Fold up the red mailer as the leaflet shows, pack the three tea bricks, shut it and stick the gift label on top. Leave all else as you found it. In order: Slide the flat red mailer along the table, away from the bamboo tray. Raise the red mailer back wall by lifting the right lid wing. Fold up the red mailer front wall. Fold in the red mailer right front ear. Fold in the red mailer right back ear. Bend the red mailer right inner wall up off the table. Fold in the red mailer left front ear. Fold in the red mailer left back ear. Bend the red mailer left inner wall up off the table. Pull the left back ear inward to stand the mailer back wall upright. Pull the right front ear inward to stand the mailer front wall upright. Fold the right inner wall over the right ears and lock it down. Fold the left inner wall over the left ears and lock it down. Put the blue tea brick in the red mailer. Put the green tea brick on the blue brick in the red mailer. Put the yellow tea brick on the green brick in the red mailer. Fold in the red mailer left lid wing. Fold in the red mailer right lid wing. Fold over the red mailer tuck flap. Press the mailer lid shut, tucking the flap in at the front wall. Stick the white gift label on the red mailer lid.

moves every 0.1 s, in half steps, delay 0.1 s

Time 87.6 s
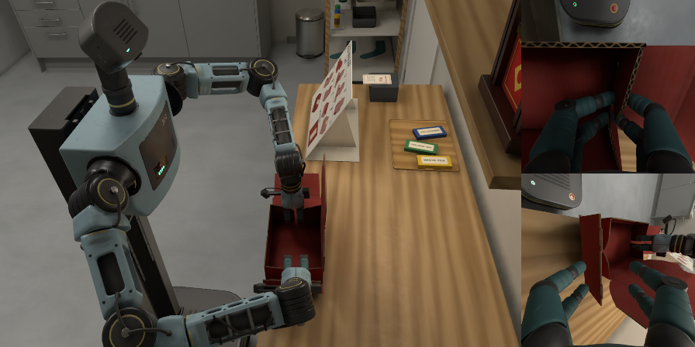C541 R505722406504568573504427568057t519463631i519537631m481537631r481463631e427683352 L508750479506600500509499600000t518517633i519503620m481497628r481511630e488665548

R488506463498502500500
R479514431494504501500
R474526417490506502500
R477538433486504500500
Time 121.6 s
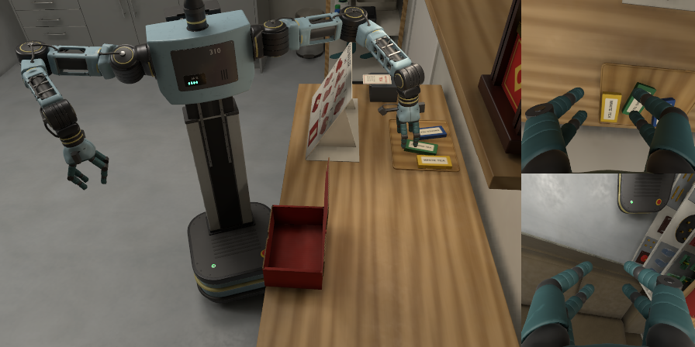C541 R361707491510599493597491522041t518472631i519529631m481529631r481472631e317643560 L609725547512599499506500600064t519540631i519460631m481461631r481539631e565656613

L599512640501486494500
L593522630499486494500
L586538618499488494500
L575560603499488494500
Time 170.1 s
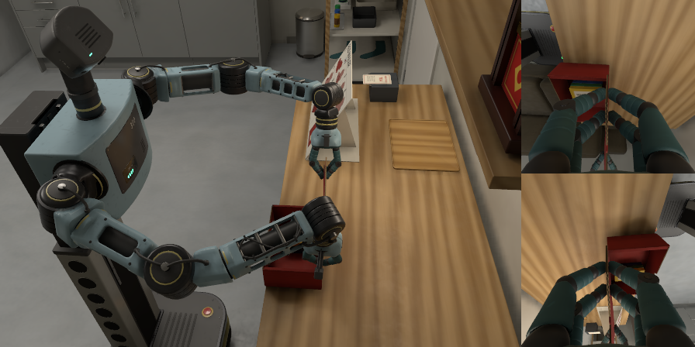C541 R520711414507594533403498524000t518493630i519506631m481507630r481494631e443669374 L530711487497594466600501496000t519505630i519492630m481492631r481505630e466661548

R473498506500544498500e473508463 L471496498500452498500e483496543
R475498507500546498500 L475496497500450500500
R479500509500548500500 L477498495500452500500
R481500511500548500500 L479500495500452500500
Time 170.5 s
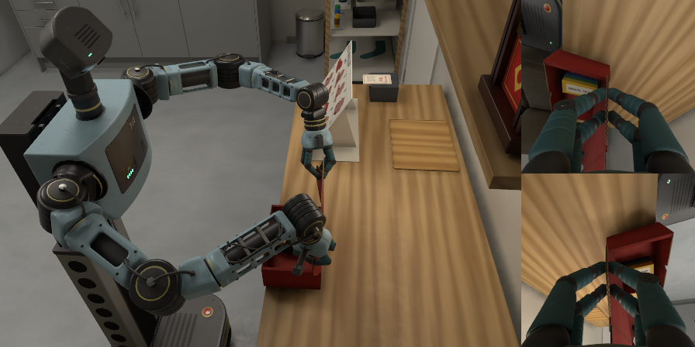C541 R516711415517594530413500549000t518492630i519505631m481507630r481494631e438671367 L526711487508594467597500525000t519505630i519492630m481492631r481505630e463661556

R482500513500548500500 L479498493500452500500
R482498515500548498500 L479498491500452500500
R482498515500548498500 L479498491500450498500
R482500517502548498500 L478498489498450498500
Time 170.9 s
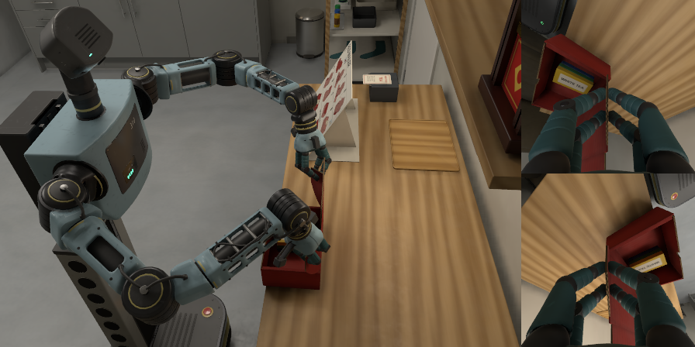C541 R514711416525594523430501572000t518492630i519505631m481507630r481494631e435672364 L523711486518594471586500551000t519505630i519492630m481492631r481506630e462660559

R482500519502548498500 L478498489498452498500
R484500518502548498500 L480498487498452498500
R485500520499548496500 L482498486499452496500e503490496
R487500520499548496500 L482500484499452496500
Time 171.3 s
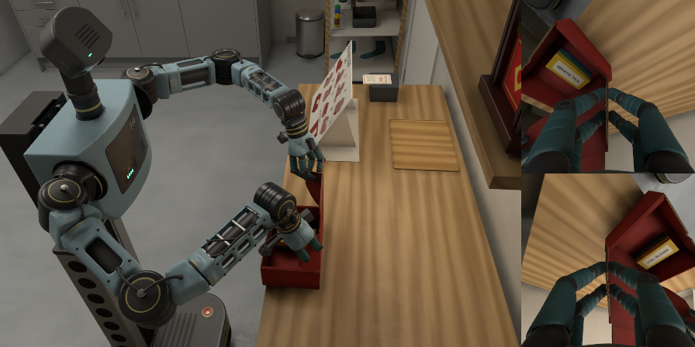C541 R512711419532593516453501588000t518492630i519505631m481507630r481494631e434673364 L520711484527593476568499573000t519505630i519492630m481492631r481506630e461660560

R485502522501548496500 L482500484497452496500
R487502522501548494500 L481500482497452496500
R487502522501548494500 L481500482497452494500
R489502522501548494500 L483500482497452492500
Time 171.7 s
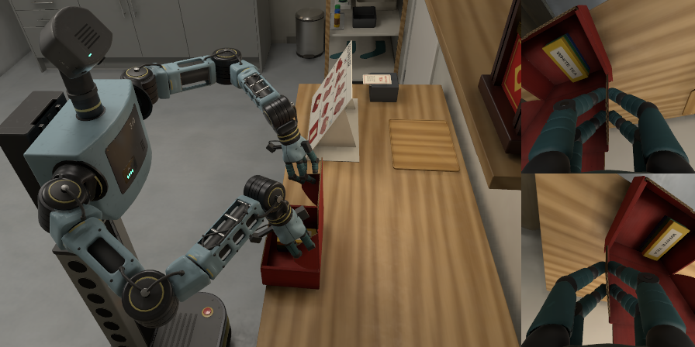C541 R510711422538592506480502598000t518492630i519505631m481507630r481494631e435675366 L518712482535592484545499590000t519505630i519492630m481493631r481506630e462659558

R489502524503548492500 L483500482495452493500
R489502524503548492500 L483500482495452493500
R489504524503548490500 L485502482495452493500t500486493r500478487
R491504521503548490500 L485502482495452491500
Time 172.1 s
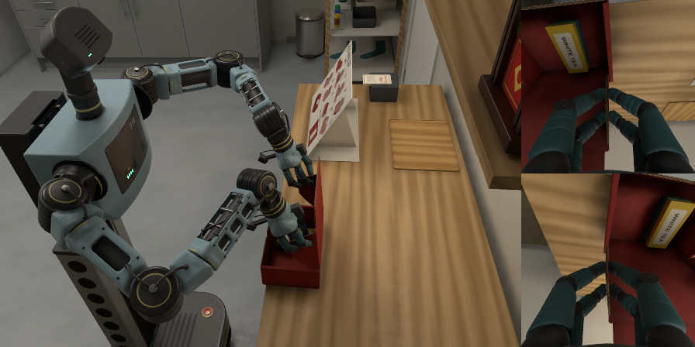C541 R508712425542590496509500600000t518492630i519505631m481507630r481494631e437677369 L516712479542590493517500598000t519505630i519492630m481493631r481506630e464660554

R489506522504546487500 L485504482494454489500
R482512517501532480500 L478510489493468481500
R471518512498516470500 L469516496494482471500
R465524507495504464500 L464520503493494465500
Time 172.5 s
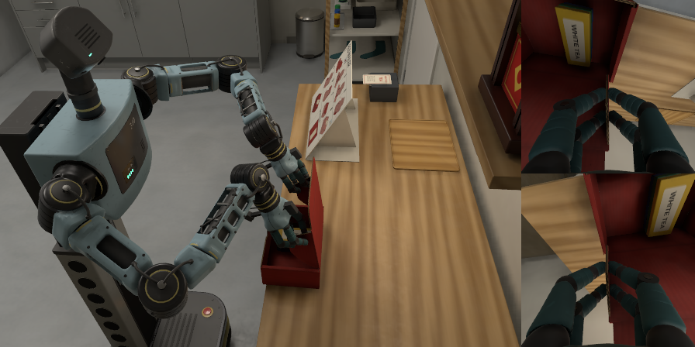C541 R506713428550586487530497595000t518492630i519505631m481507630r481494631e437680371 L513714477552586499496503600000t519505630i519492630m481493631r481506631e465663552

R465526507495500460500 L462524503495500460500
R466530505495500460500 L466526503495502460500
R468532504495500460500 L466528503495500460500e491524509
R470534504495500462500 L468530502495500462500
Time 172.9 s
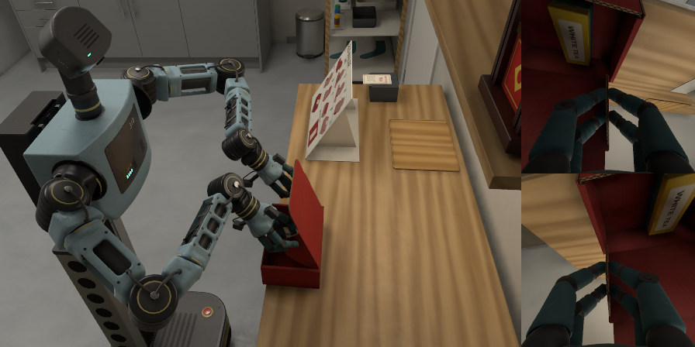C541 R501717428568571485529493595000t518492630i519505631m481507630r481494631e432684367 L507718478570572497497508600000t519505630i519492630m481493631r481506631e463667555

R472536504495498462500i500477487m500478487r500523487e472524490 L470532502497500462500
R474538503493498461500e475524493 L472534502497500460500
R476538503493498463500 L476532501497502462500
R484528502494500473500 L482522500496502472500
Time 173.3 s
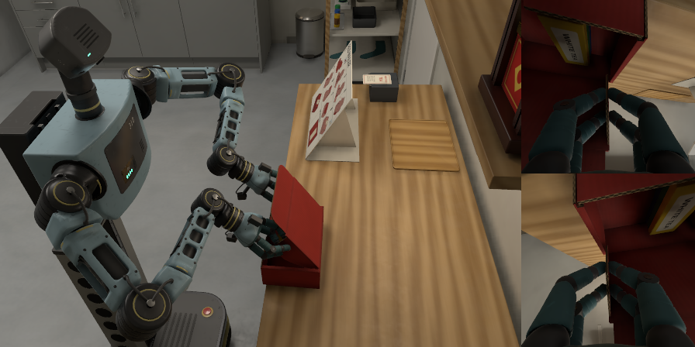C541 R496722429582554483527489596000t518492630i519505631m481507630r481494631e427688366 L503723479584554495499511599000t519505630i519492630m481493630r481507631e461673555

R492516501498500486500 L490512499
hold
L498500498502500498500
hold
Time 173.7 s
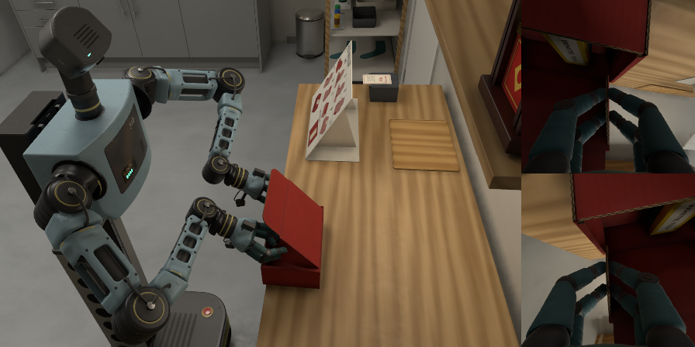C541 R495724429586549483526488596000t518492630i519505631m481507630r481494631e426690366 L502725479587549494500512599000t519505630i519492630m481493630r481507631e461675554

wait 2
Rt500508496i500488494m500489494r500512494
Rt500499500i500499500m500499500r500499500
Rt500498500i500502500m500502500r500498500
Rt500496500i500504500m500504500r500496500
Rt500490500i500514500m500511500r500489500 Lm500521488r500477486
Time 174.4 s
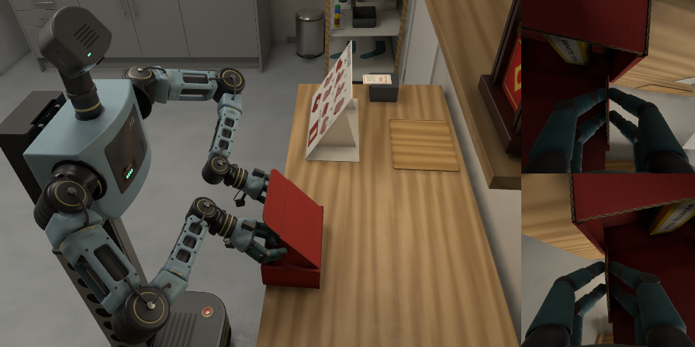C541 R495724429586549483526488596002t518489631i519507631m481509630r481491631e426690366 L502725479587549494500512599000t519505630i519492630m481493630r481507631e461675554

R500502498t500487500i500515500m500512500r500486499
Rt500488500i500511500
Rt500492500r500495500
Rt500499500
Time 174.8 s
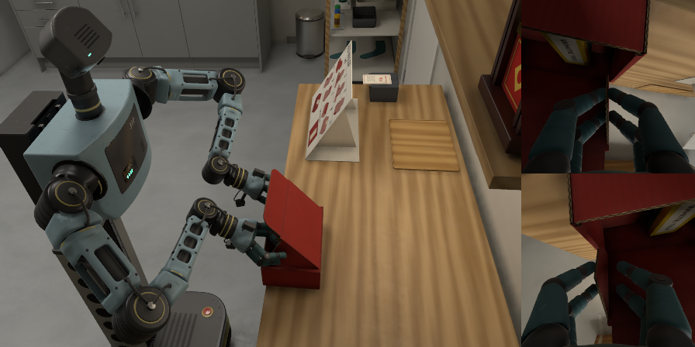C541 R496725429586549483526488596029t518475631i519520631m481520631r481478631e426690366 L502725478587549494500512599000t519505630i519492630m481493631r481506630e461675554

Rt500503500
Rt500505500r500501500
hold
R478488505498498500500
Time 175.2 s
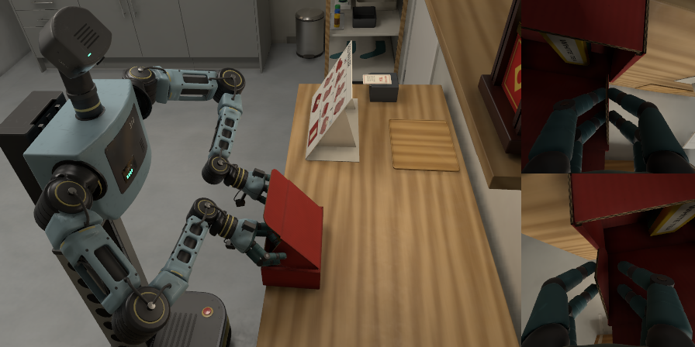C541 R496725429585549483526488596026t518479631i519521631m481521631r481479631e426690366 L502725478587549494500512599000t519505630i519492630m481493631r481506630e461675554

R441470514494498501500
R414460522484492500500
R411462528467484498500
R427474530451476496500
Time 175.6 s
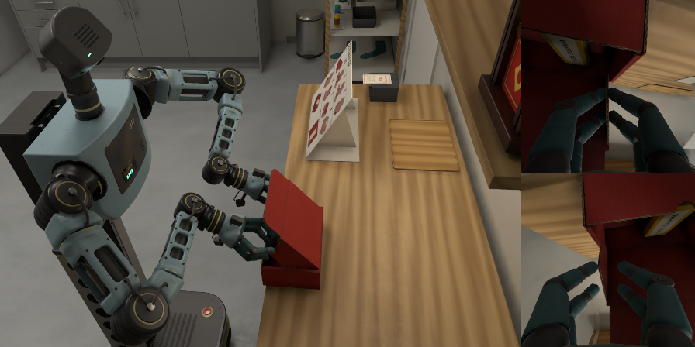C541 R484719432586548483522496598026t518479631i519521631m481521631r481479631e425691366 L502725478587549494500511599000t519505630i519492630m481493631r481506630e461675554

R443484530439472496500e532494528
R453490528435470497500
R459492528433470497500
R461490527435468499500
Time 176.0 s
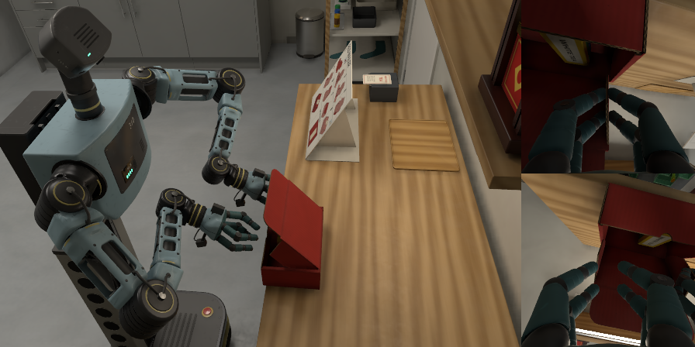C541 R476717437590539482505532595025t518479631i519521631m481521631r481479631e431690371 L502725478587549494500511599000t519505630i519492630m481493631r481506630e461674554

R465486527436468501500
R473480528436468507500
R486472528439466510500e539464523
R500460528440466518500e541452519
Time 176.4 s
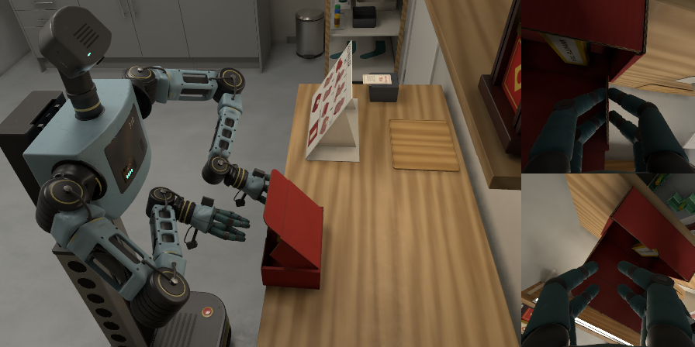C541 R471714442592535486487564575025t518479631i519521631m481521631r481479631e436686376 L502725478587549494500511599000t519505630i519492630m481493631r481506630e461674554

R514446528443466526500e540440513
R526436529446468533500
R533430532448468537500
R536430531449468539500
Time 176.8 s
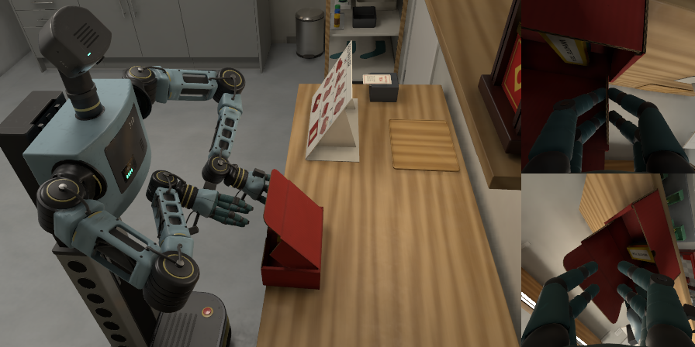C541 R475705447587548490462580546025t518479631i519521631m481521631r481479631e443676378 L502725478587549494500511599000t519505630i519492630m481493631r481506630e461674554

R536430531449468539500
R540444529455472538500
R544466524467476539500
R549494520481484537500
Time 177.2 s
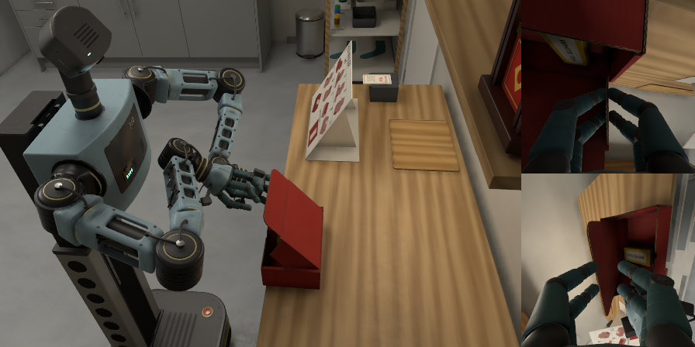C541 R482695452576564489438577516025t518479631i519521631m481521631r481479631e448666383 L502725478587549494500511599000t519505630i519492630m481493631r481506630e461674554

R552516513495490535500
R543522508502496528500
R525518503
hold
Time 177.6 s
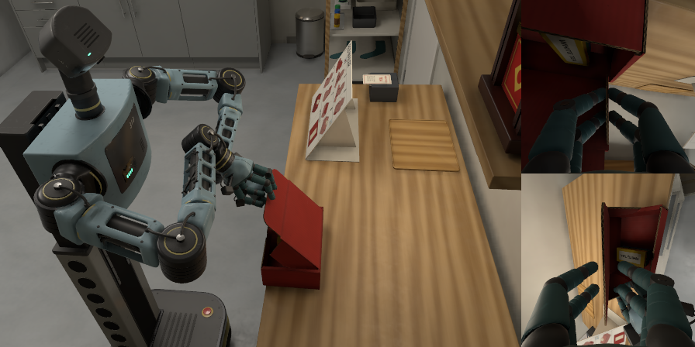C541 R490698454564576490425565511025t518479631i519521631m481521631r481479631e449665384 L502725478587549494500511599000t519505630i519492630m481493631r481506630e461674554

hold
hold
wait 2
Rt500505500i500495500m500496501r500505500 Lt500493497i500511495m500511495r500488494
Lt500501500i500501500m500501500r500501500
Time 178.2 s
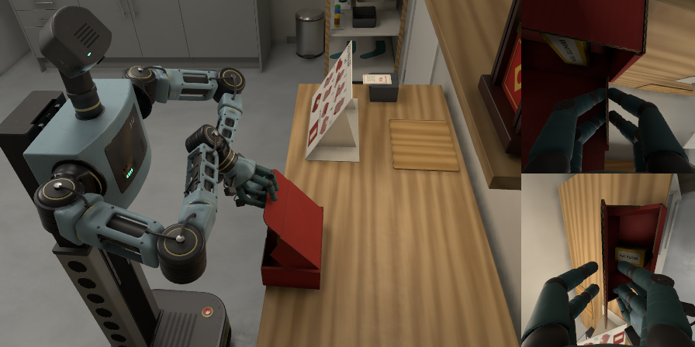C541 R490699454564576491424565511024t518480631i519520631m481521631r481480631e449666384 L502725478587549494500511599000t519505630i519492630m481493631r481506630e461674554

Rt500505500i500495500r500505500 Lt500502500i500498500m500498500r500502500
Rt500505500i500495500m500495500r500505500 Lt500504500i500496500m500496500r500504500
Rt500505500i500495500m500494500r500505500 Lt500511500i500489500m500490500r500510500
Rt500505500i500495500m500494500r500505500 Lt500525499i500477500m500477499r500522500
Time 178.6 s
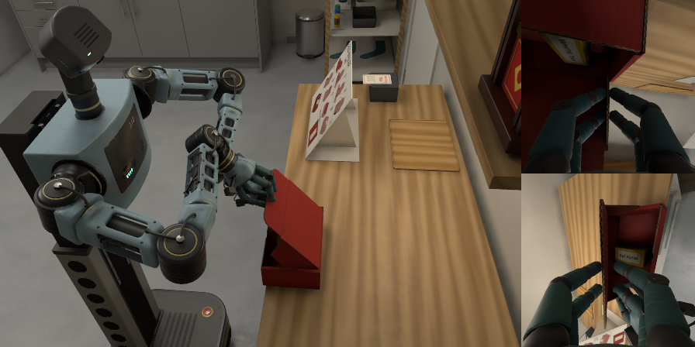C541 R490699454564576491424565511011t518486631i519514631m481515631r481486631e449666384 L502725479587549494500511599007t519511631i519488630m481488631r481511631e461674554

Rt500499500i500495500m500494500r500505500 Lt500538498i500467501m500469500r500532501
Ri500495500m500494500r500505500 Lt500550493i500461500m500463499r500538500
Ri500495500m500494500r500501500 L498498500t500536497i500467500m500467499r500534499
Ri500495500m500494500 Lt500516500i500479499m500477499r500523499
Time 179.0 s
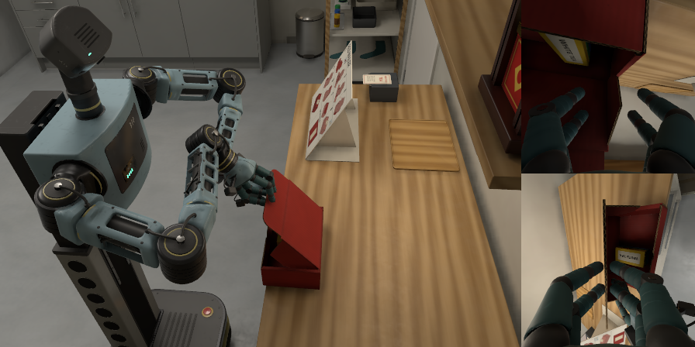C541 R490699454564576491424565511007t518486631i519509631m481508631r481489632e449666384 L502725478587549494500512599095t519561628i519450632m481452632r481548632e461675554

Rt500504499i500496498m500495498r500506498 Lt500500503
Rt500510496i500488493m500488493r500516493 Lt500495503m500495500
Rt500515494i500481489m500481488r500524488
Rt500514493i500480488m500480487r500525486
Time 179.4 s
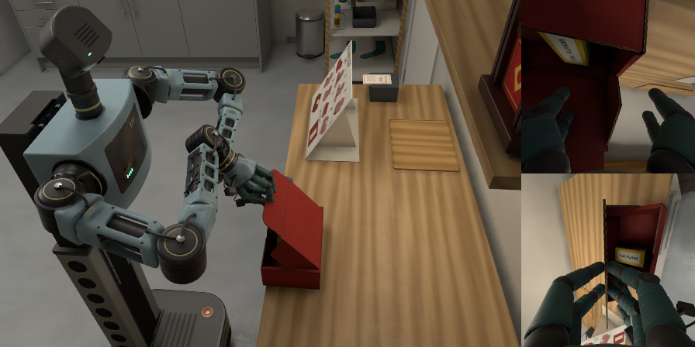C541 R490699454564576491424565511000t518490630i519504630m481504630r481491631e449666384 L502725479587549494500512599104t519561631i519440631m481440631r481560631e461674554

hold
Rt500511495
L478488503502502500500
L445470511504506499500
L425460524506510499500
L426460536506510499500
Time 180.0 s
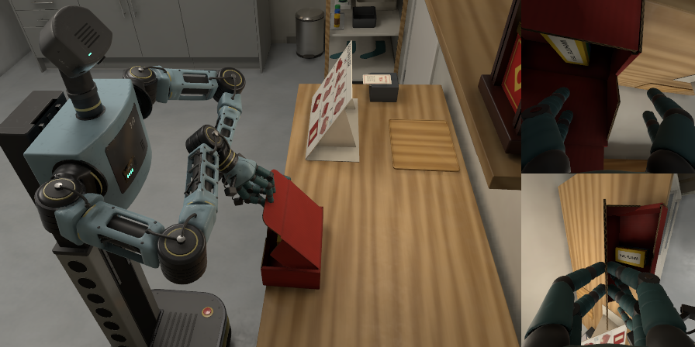C541 R490699454564576491424565511000t518491629i519504630m481504630r481491631e449666384 L497722480587549493502510599104t519560631i519440631m481440631r481560631e460674557

L451472555508510501500
L480488577508510503500e453460585
L507502598510510503500
L523510614511512505500
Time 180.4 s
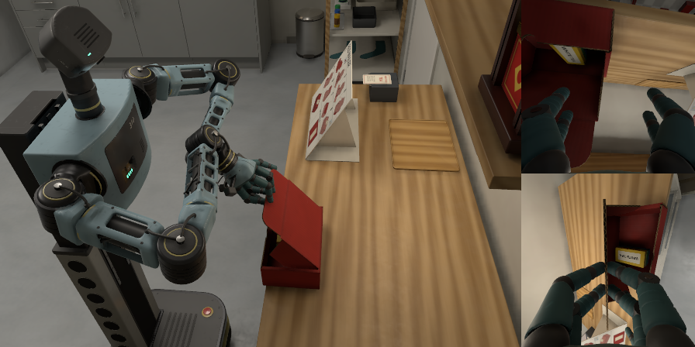C541 R490699454564576491425565511000t518491629i519504629m481504630r481491631e449666384 L490718490586550490509506599104t519560631i519440631m481440631r481560631e452668570

L541510608519518508500
L558498589530528510500
L578488556540536515500
L598484523547542516500
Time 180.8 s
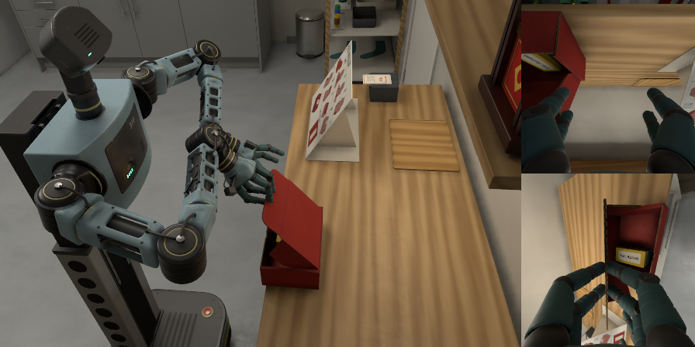C541 R490699454564576490425565511000t518491629i519504630m481504630r481491631e449666384 L498719507582555486521494598104t519560631i519440631m481440631r481560631e437660584

L609484498549546518500e543456474
Re500500502 L612486481551548517500e568452453
L607486468552548515500e582448433
L598490451552546515500
